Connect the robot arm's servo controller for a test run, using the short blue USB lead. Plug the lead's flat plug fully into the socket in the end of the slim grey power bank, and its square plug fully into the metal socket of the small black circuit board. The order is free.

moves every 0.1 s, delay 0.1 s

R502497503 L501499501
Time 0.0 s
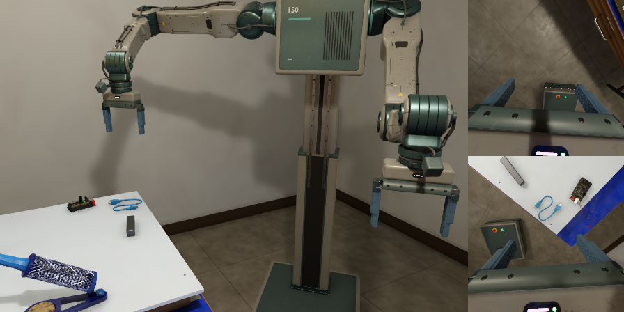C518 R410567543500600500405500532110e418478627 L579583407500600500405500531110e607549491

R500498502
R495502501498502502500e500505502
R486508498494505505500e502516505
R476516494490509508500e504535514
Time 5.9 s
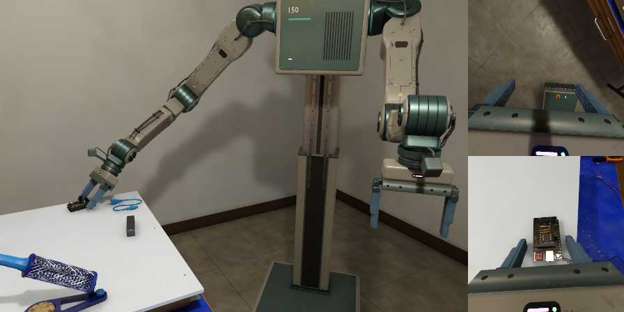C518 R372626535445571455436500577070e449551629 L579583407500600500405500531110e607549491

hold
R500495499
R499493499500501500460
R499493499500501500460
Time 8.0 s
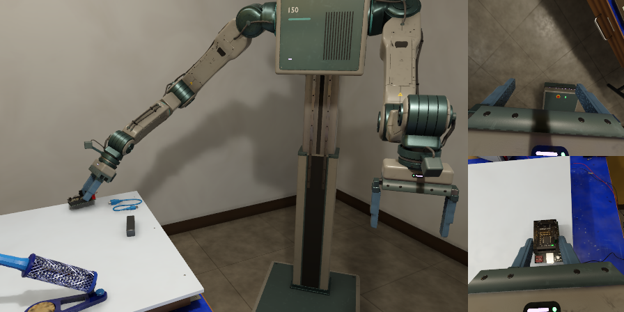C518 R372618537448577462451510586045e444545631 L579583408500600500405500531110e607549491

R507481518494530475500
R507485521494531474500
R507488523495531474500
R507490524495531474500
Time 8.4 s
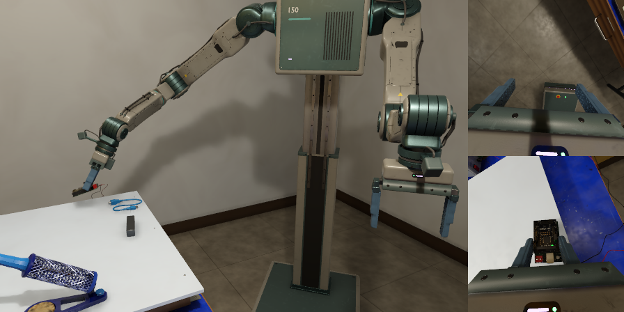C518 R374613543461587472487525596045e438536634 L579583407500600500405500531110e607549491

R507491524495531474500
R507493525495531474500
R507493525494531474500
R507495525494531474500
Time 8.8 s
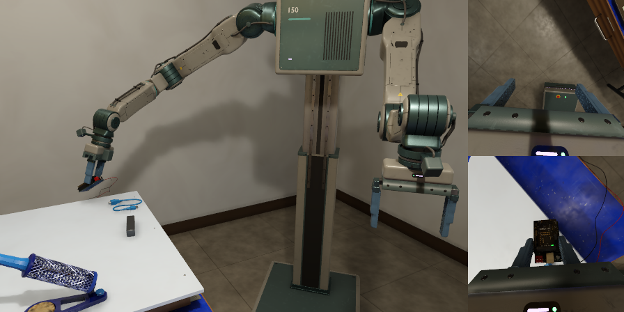C518 R376611551479595477529529591045e433527635 L579583408500600500405500531110e607549491

R506496525494531474500
R506497525494531474500
R506497525495530474500
R506499525495530474500
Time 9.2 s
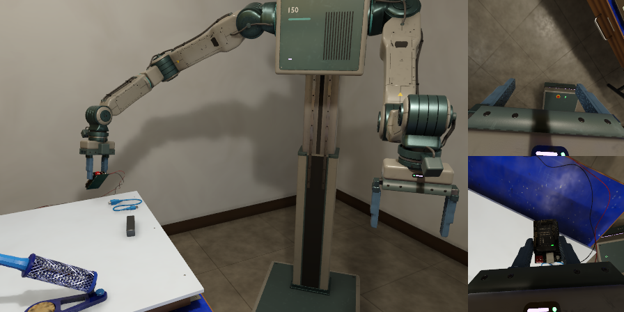C518 R377611558498597474565520573045e430519637 L579583408500600500405500531110e607549491

R506502525495530474500
R505509523495526478500
R505516521496521483500
R504521515497513490500
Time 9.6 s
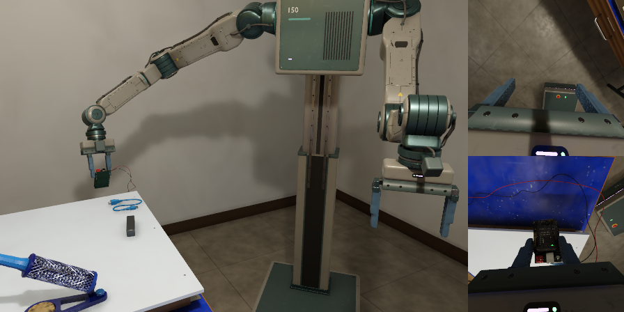C518 R379614566515593467587504549045e430520638 L579583408500600500405500531110e607549491

R504521509
R502515503
hold
hold
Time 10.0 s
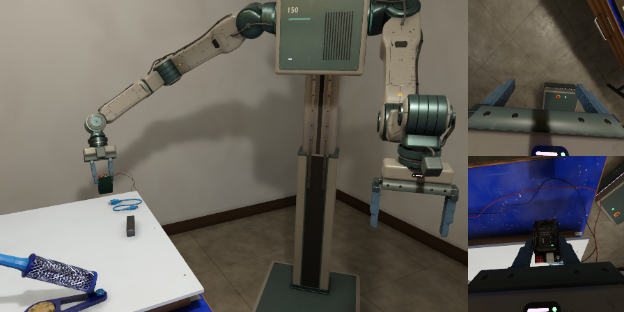C518 R379620568517592465590500544045e433526637 L579583408500600500405500531110e607549491

hold
hold
R503507499
R504517497
R505526494500500499500
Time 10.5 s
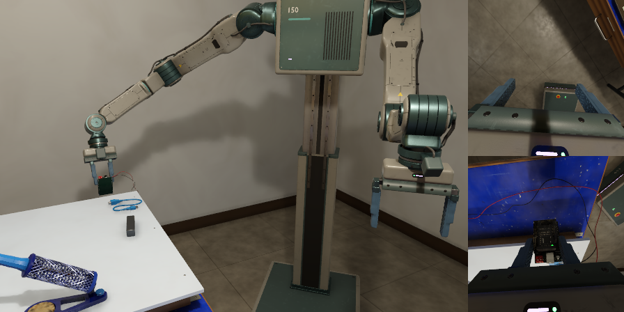C518 R379621568517592465590501544045e434528636 L579583408500600500405500531110e607549491

R505529493
R505525493
R505519495500499500500
R503510498
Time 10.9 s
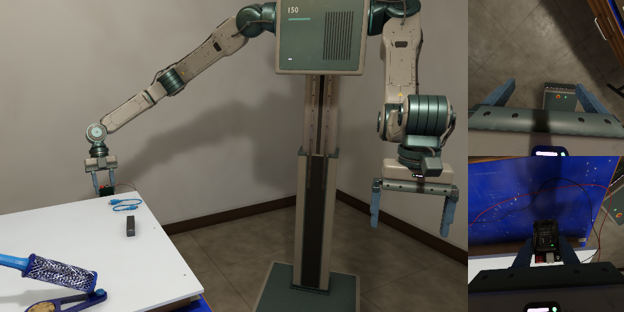C518 R380631565518592465590499544045e437538629 L579583407500600500405500531110e607549491

hold
R501500501
hold
hold
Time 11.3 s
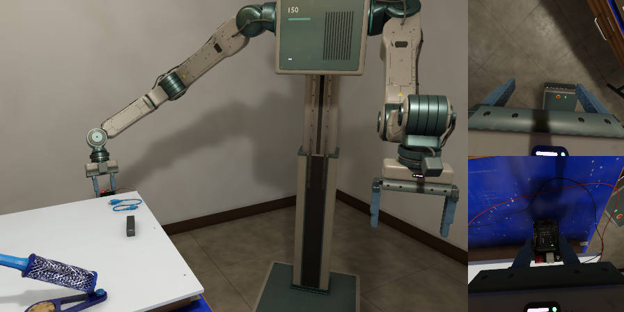C518 R381633565518592465589500545045e438539628 L579583408500600500405500531110e607549491

hold
R501499500
R501500500
R501502500
R501502500
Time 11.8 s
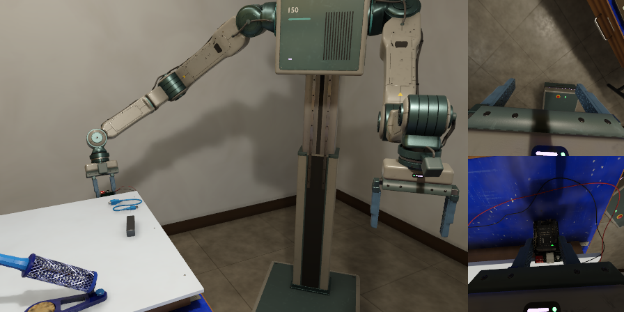C518 R381634565518592465589500545045e438540627 L579583408500600500405500531110e607549491

R502503500
R502503501
R502503501
R501498501
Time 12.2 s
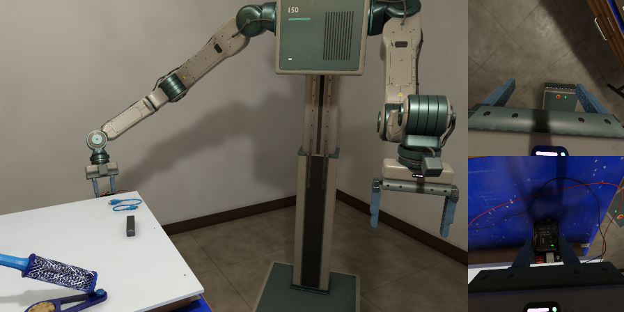C518 R381635565518592465589500545045e439541626 L579583408500600500405500531110e607549491

hold
hold
hold
hold
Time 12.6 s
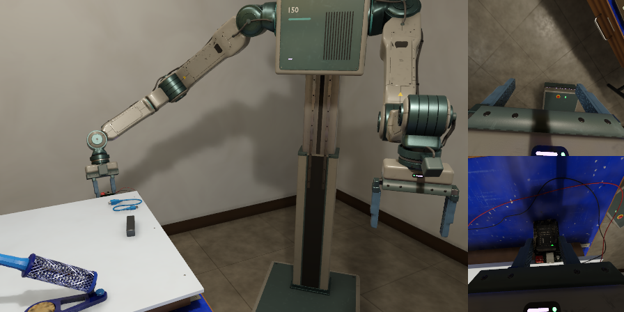C518 R381635565518592465589500545045e439540626 L579583408500600500405500531110e607549491

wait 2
R501498501500501501500
R501497501
R502497500
R502497499
R503497497
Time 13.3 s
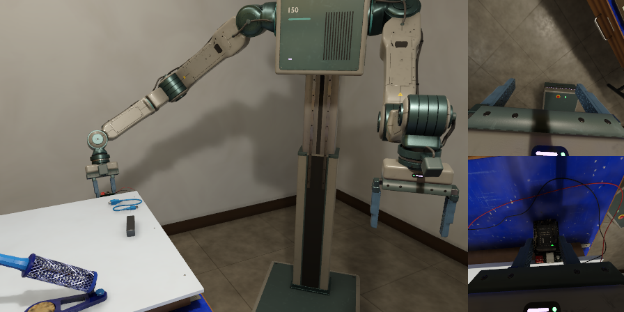C518 R381635565517592465590500544045e439540627 L579583408500600500405500531110e607549491

R503497496
R504498496
R504498496
R504498497
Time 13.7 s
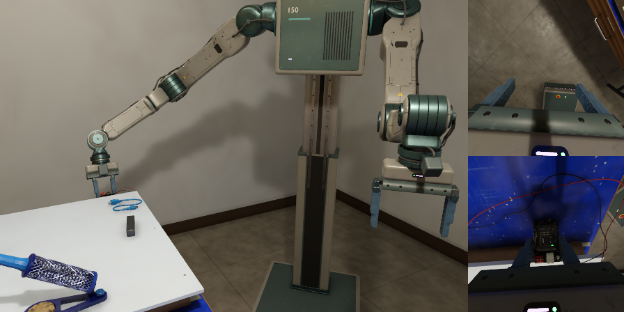C518 R381634563517592465590500544045e439541627 L579583407500600500405500531110e607549491

R503498497
R501498501
R501498501
hold
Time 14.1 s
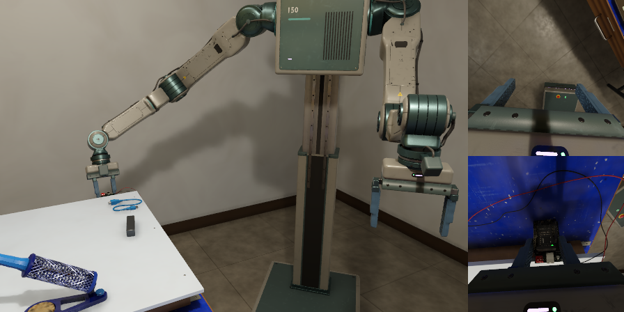C518 R382634563517592465590500544045e439541627 L579583408500600500405500531110e607549491

hold
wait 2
R501498501500500500515
hold
hold
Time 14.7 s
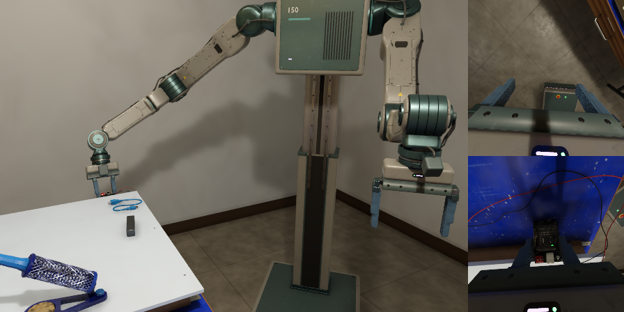C518 R382634563517592465590500544045e439541627 L579583408500600500405500531110e607549491

hold
hold
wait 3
R498482506 L492500504500506505460
R496465511499499501500 L482501507500512509460
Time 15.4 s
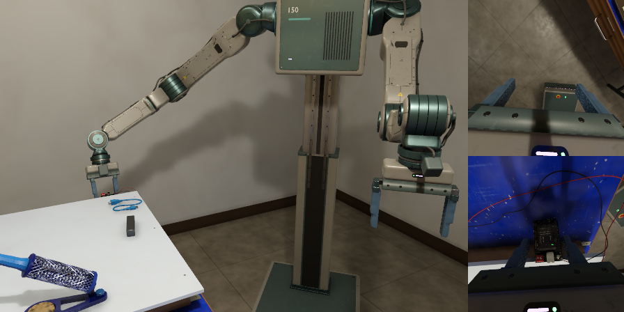C518 R382634563517592465590500544060e439540627 L579583408500600500405500531110e607549491

R495448513499493503500 L470501512499520516460
R499442511498485504500 L462500515498525520500
R504445502497475507500 L456498518497529523460
R509451494496467508492 L453495520495531525476
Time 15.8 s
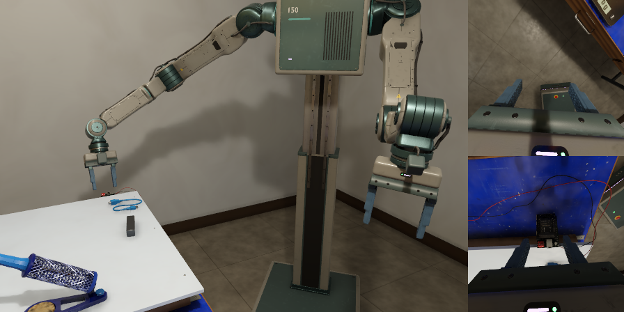C518 R380619567517592466585504552060e432524637 L569584411484599501415485551063e607552494

R513459484496462510500 L451492521493531527500
R516465478496460510500 L452489523492531528500
R520473473496460511500 L453484524491530529500
R522479469496460511500 L455480526489529529500
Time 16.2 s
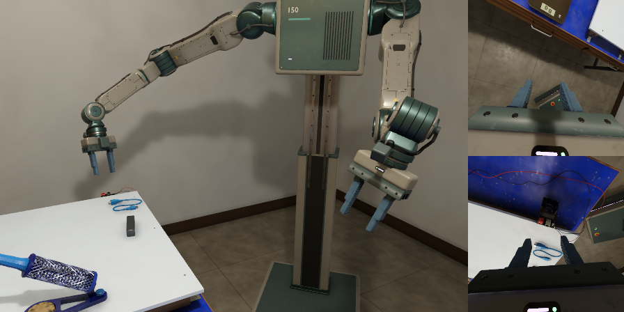C518 R384607561520593470556514581052e428514637 L553582418457590505445469578050e606555498

R523486467495460511500 L457475527488527530500
R524491465495460511500 L459472528486526530500
R524495465496460511500 L462469528485524531500
R524498464496460511500 L465466528484523531500
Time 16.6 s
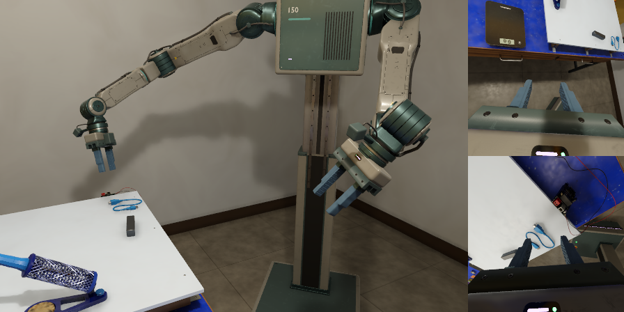C518 R390603551521594474513523596052e429521633 L539574426432573511482469593050e605559503

R524498463496460511500 L469463528483521532500
R524499463496460511500 L472460528482519533500
R524498463495460511500 L476458528482517533500
R524498464496460511500 L480457528482514533500
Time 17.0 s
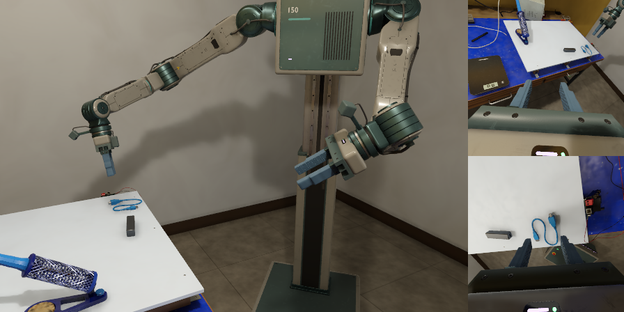C518 R398603538520596480467526591052e433534625 L528563435414548518513487598050e605562508

R524498464496460511500 L486459525483511529500
R524498463496460512500 L491466520486508525500
R523499463495460512500 L496476513491505516500
R523499463495460512500
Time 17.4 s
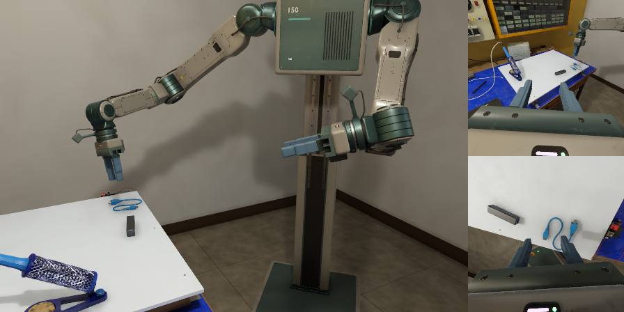C518 R405603526516597483428523565052e439545615 L523551443405523523526511596050e605565512

R523501463496460511500
R523503463496460511500
R523507463496460511500 L501499501500500501500
R522510464496460511500
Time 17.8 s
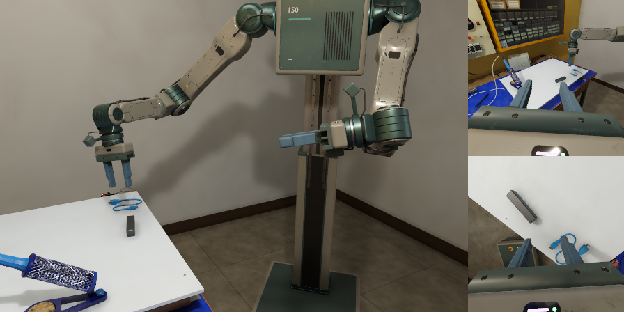C518 R412604514511598485405515526052e446554603 L523549444405519524527515595050e605565512

R522513466496461511500
R520514469496464510500
R514510479497474508500
hold
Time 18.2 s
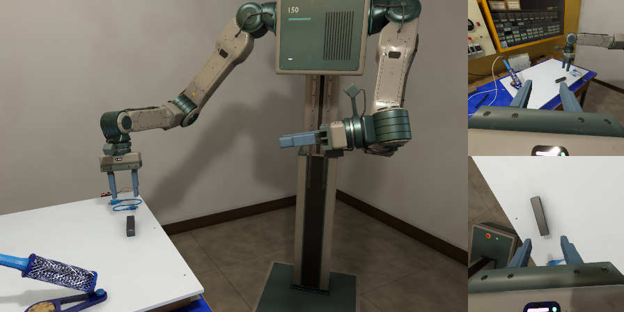C518 R418609503506599484401504483052e454560593 L523549444405519524526515595050e605565513

R503501497
hold
hold
hold
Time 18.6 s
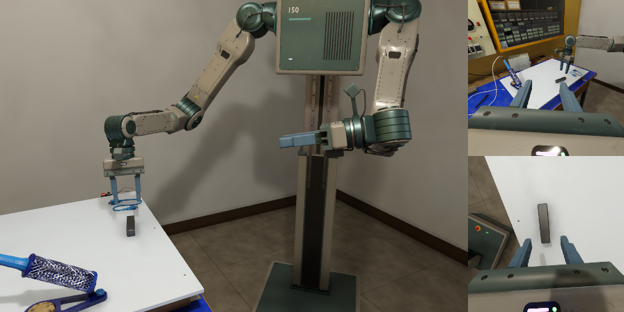C518 R419610501505599484403501475052e455561592 L523549444405519524526515595050e605565513

hold
hold
L503498501
L503497501
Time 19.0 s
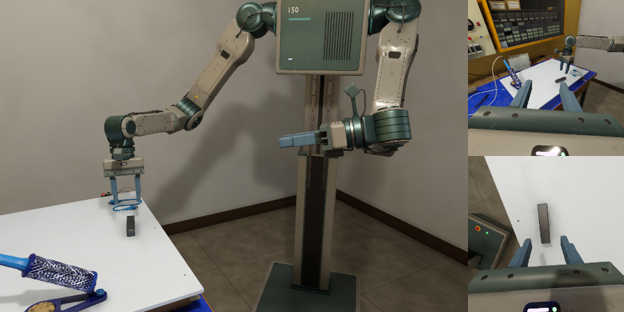C518 R419610501505599484403501475052e455561592 L523549444405519524526515595050e605565513

hold
hold
hold
hold
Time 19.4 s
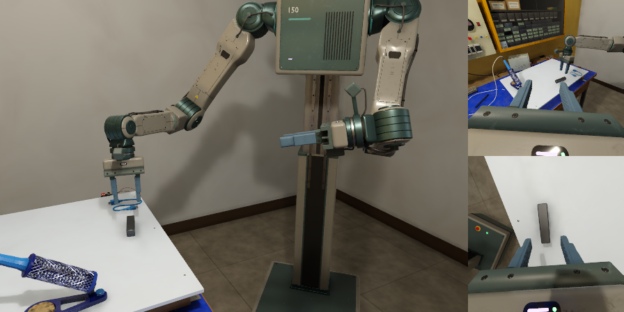C518 R419610501505599484403501475052e455561592 L523548444405519524526515595050e605565513

R503507499500500500494
R504516497
R505526495499500500500 L501499501
R505530494
R505531495
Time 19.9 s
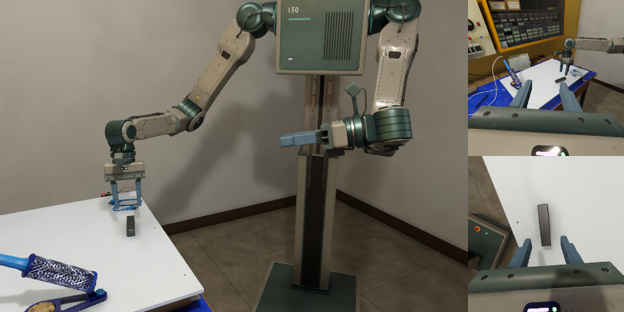C518 R420615500505599484403501475046e458563590 L523548444405519524526515595050e605565513

R504529496
R503524497
R502518498
R502510499
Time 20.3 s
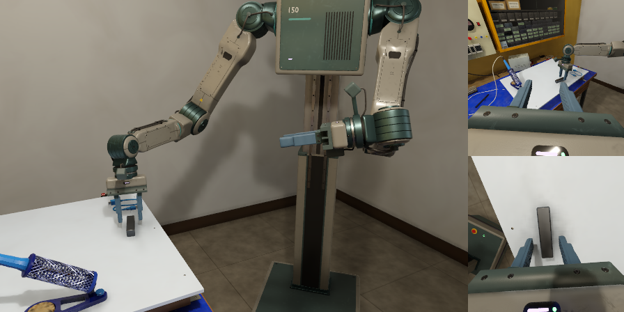C518 R421625499505598483403501475046e461565587 L523549444405519524526515595050e605565513

hold
hold
R501499501
hold
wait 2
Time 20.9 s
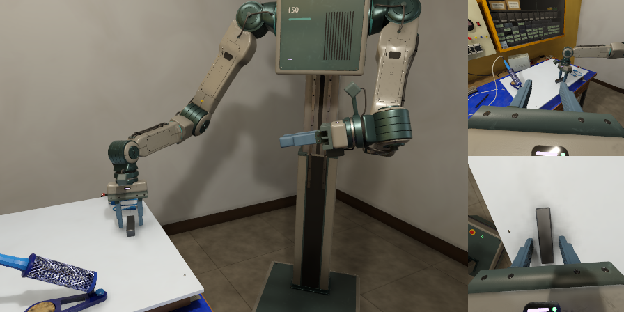C518 R421627498505598483403501475046e462565587 L523549444405519524526515595050e605565513

hold
R501499500500501501500
R501501500
R501502500
R501502501
R501498501
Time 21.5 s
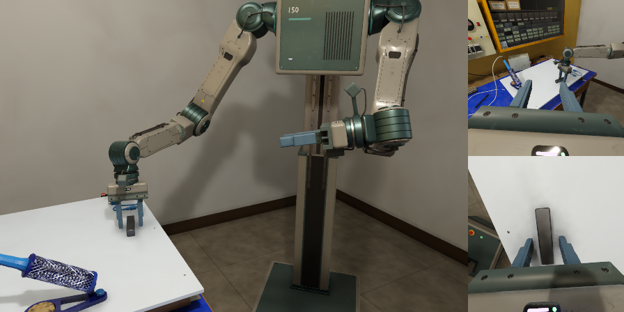C518 R421628498504598483403500476046e462565587 L523548444405519524526515595050e605565513

hold
hold
hold
hold
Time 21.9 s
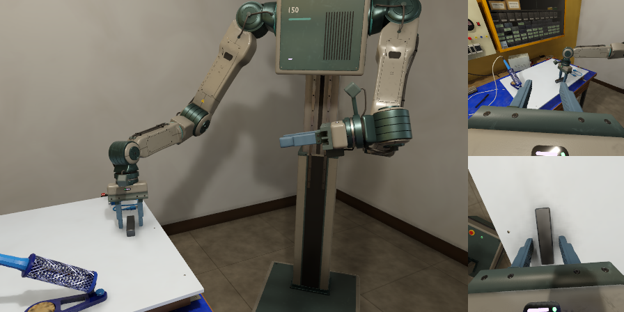C518 R421628498504598483403500476046e462565587 L523549444405519524526515595050e605565513

hold
R501497501
R501496501500500500460
R501496501500500500460
R501496500500500500460
R501497500500500501462
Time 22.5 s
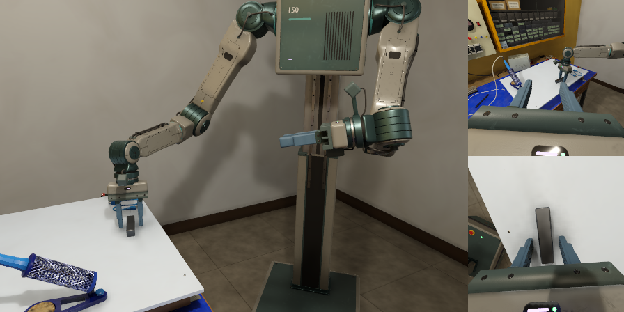C518 R421627498504598483403500476027e462565587 L523549444405519524526515595050e605565513

hold
hold
hold
hold
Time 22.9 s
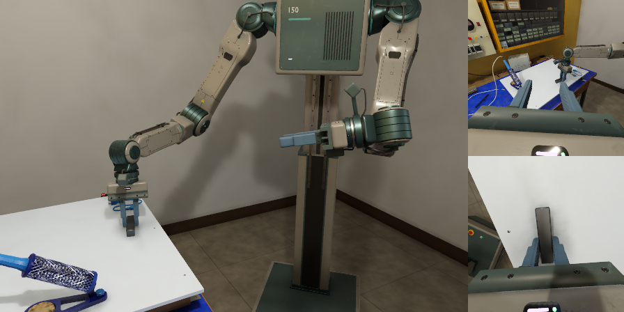C518 R421627498503599483403499476022e462565587 L523549444405519524526515595050e605565513

hold
R501498501
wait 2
R501481501499499499500
R503463499498498498500
R509444495495493496500
R518436491491488493500
R529436484488484491500
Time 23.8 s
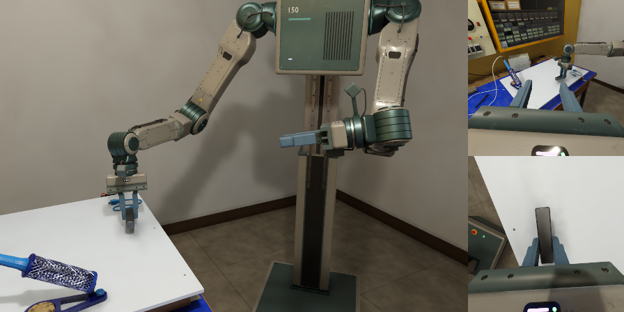C518 R422616497507598480404501473022e458563590 L523549444405519524526515595050e605565513

R540441478486482489500
R547446473486482489500
R552449471486482489500
R554449470485482489500
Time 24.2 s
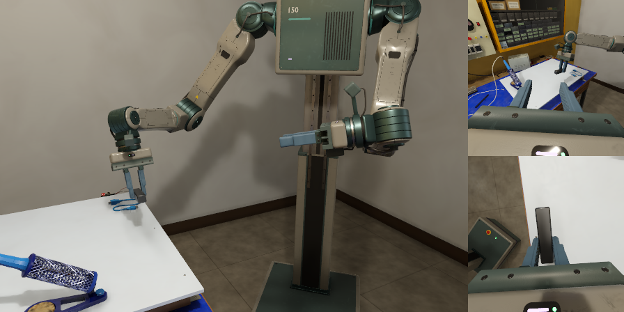C518 R433598490522593469411506454022e456561590 L523549444405519524526515595050e605565513

R554450470485482489500
R554450470485482489500
R554450470486481489500
R556453469486481489500
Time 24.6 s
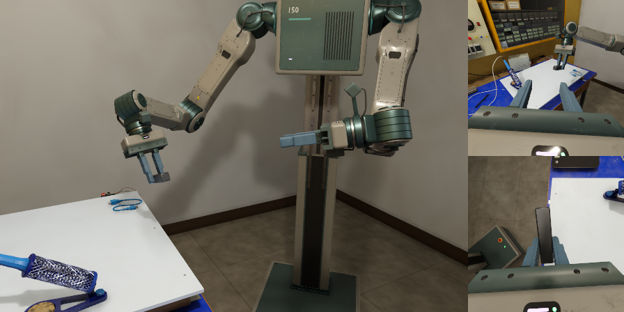C518 R450582480539583461423506437022e459562583 L523549444405519524526515595050e605565513

R558457467486482489500
R562467465485482489500
R566477464485482489500
R568487462485482489500
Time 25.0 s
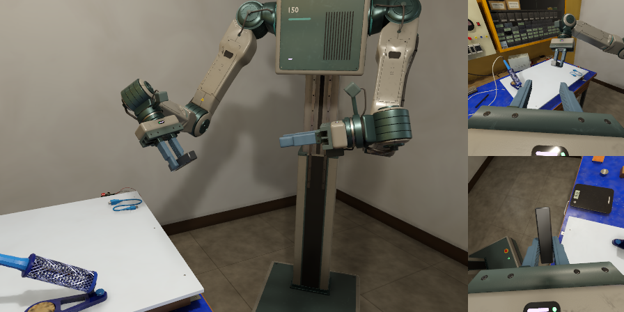C518 R469570469557571458438503421022e467564570 L523549444405519524526515595050e605565513

R570493462486482489500
R570497461486482489500
R571497462486482489500
R571495463486483489500
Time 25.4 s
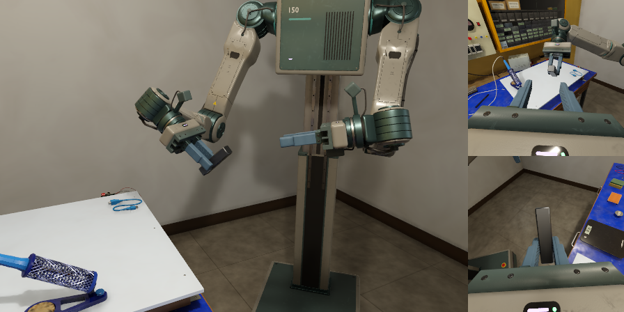C518 R491568456573557462456497410022e482565556 L523549444405519524526515595050e605565513

R570490466486484490500
R564480473489487492500
R554471481492490494500
R540469490
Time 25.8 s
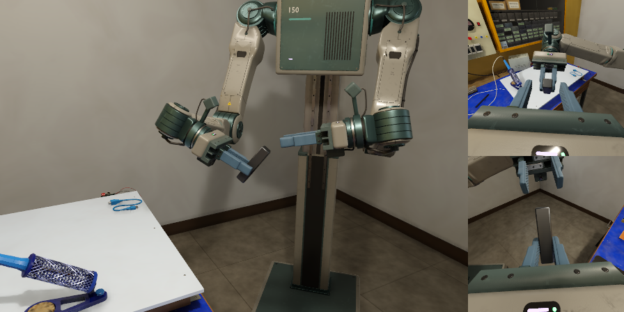C518 R512565445585543468471487405022e496563545 L523549444405519524526515595050e605565513

R526473496
R514482500499499499500
hold
hold
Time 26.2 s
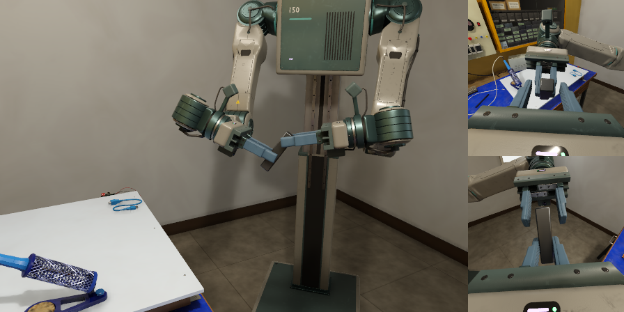C518 R521557443587541470474485404022e500562542 L523549444405518524526515595050e605565513

hold
hold
R501498501
L501498501500500500460
L501498502500500500460
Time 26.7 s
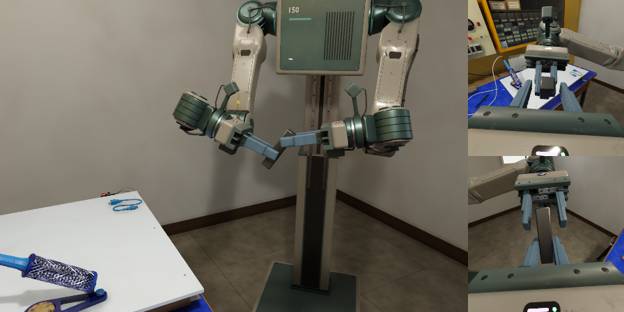C518 R521557443587540471474485404022e500562542 L523549444405519524526515595050e605565513

L500499501500500500460
L500499501
L500499501500500500465
hold
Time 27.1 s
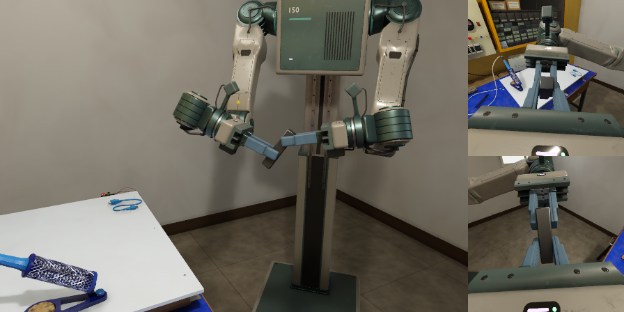C518 R521557443587540470474486405022e500562542 L523549444405519524526514595023e605565513

hold
hold
hold
hold
R501499501500500500524
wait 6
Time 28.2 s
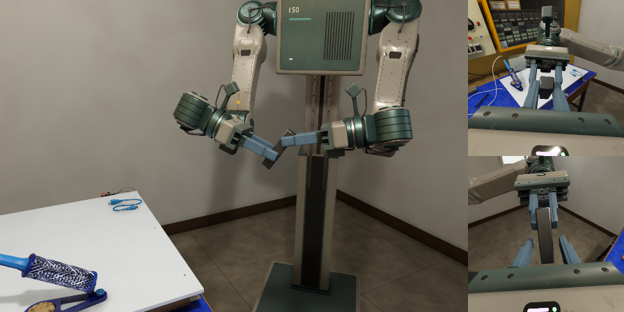C518 R521557443587540470474486405046e500562542 L523549444405519524526514595023e605565513

hold
hold
hold
R499499502
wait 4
R486507504499500500494
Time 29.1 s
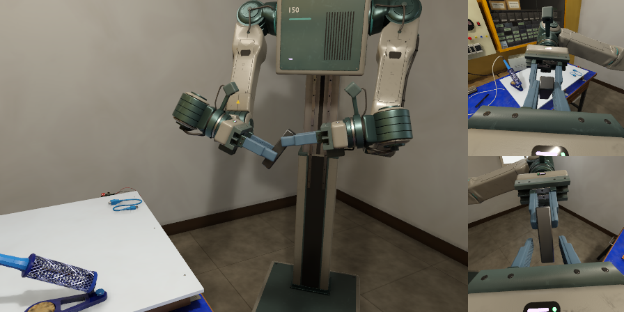C518 R521557443587540470474486405046e500562542 L523549444405519524526514595023e605565513

R471517509499499501500
R453527518500498505500
R443532527500496510500
R440533537500494515500
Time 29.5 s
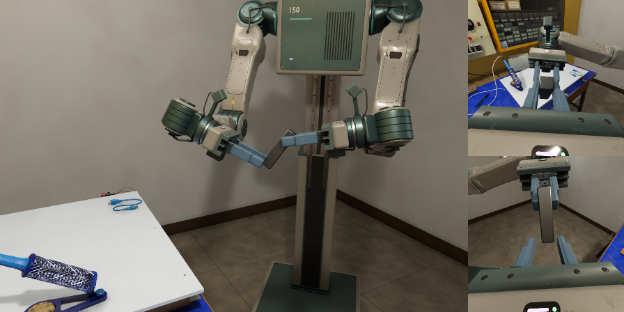C518 R509564447585544472476484404040e491562546 L523549444405519524526514595023e605565513

R440532545501492518500
R442530550501491520500
R443529552501491520500
R443529553501491521500
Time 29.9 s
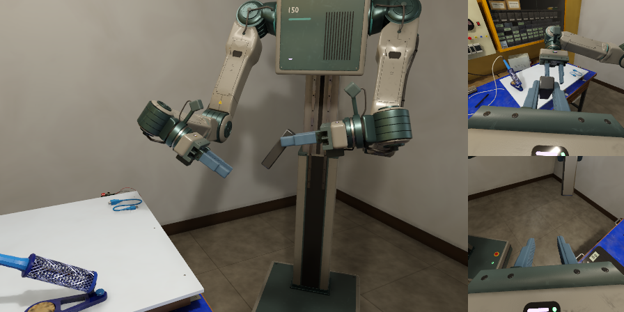C518 R490574462577561479489481402040e480564555 L523549444405519524526514595023e605565513

R442529552501491520500
R442529552501490521500
R441529552501490520500
R442528552501491521500
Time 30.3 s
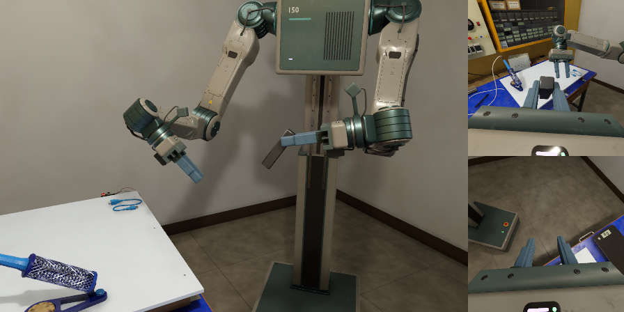C518 R471584479563577487503481402040e470564567 L523549444405519524526514595023e605565513

R441528552501491520500
R442527552501491521500
R441527552501491521500
R441527552501491521500
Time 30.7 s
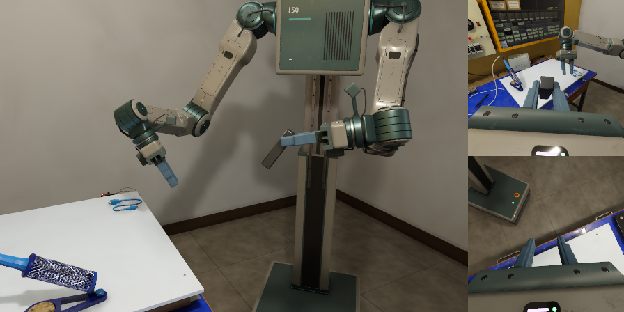C518 R451594495545589493517484403040e461563581 L523549444405519524526514595023e605565513

R441527551501491520500
R441527551500491520500
R441526551500491520500
R441526550500491521500
